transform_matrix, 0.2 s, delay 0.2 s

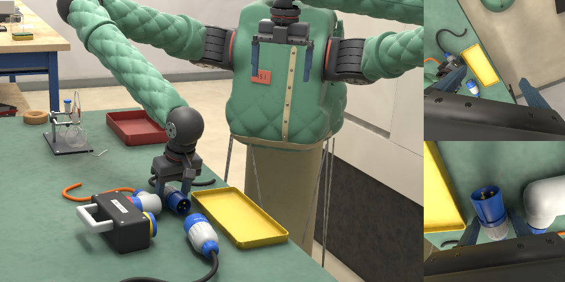R 749 -117 21, -17 -20 -97, 77 -64 0, 60. L 633 105 330, 0 0 -100, 0 100 0, 110. Camera 2065 370 651, -91 -27 -32, -30 95 4
right matrix: 0.619 0.767 -0.169 0.749 0.740 -0.642 -0.200 -0.117 -0.262 -0.002 -0.965 0.021; gripper: 0.060
left matrix: -1.000 -0.001 -0.002 0.633 -0.001 1.000 0.001 0.105 0.002 0.001 -1.000 0.330; gripper: 0.110

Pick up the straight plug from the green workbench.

right matrix: 0.619 0.767 -0.170 0.749 0.740 -0.642 -0.200 -0.116 -0.263 -0.002 -0.965 0.020; gripper: 0.039
left matrix: -1.000 -0.001 -0.001 0.633 -0.001 1.000 0.001 0.105 0.001 0.001 -1.000 0.330
